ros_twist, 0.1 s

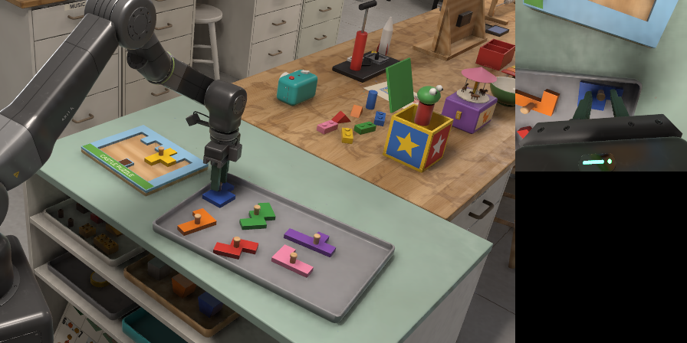R 672 217 43, 0 1 -100, 79 61 0, 33. Base. Camera -29 -978 919, 48 71 -52, 86 -50 11

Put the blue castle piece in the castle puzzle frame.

twist: {linear: {x: -0.004, y: -0.002, z: -0.013}, angular: {x: 0.00, y: 0.00, z: 0.00}}
gripper: {position: 0.033}
cmd_vel: {linear: {x: 0.000, y: 0.000}, angular: {z: 0.00}}
